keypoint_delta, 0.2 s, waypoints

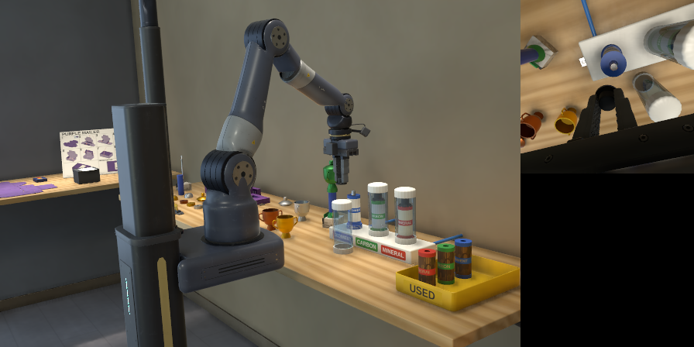R 233 305 1673, 0 100 1, 53 0 -85, 21. Base. Camera 503, -1 16 99, 100 5 0

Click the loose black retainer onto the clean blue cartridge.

R536509500511499482489499518 B500500500
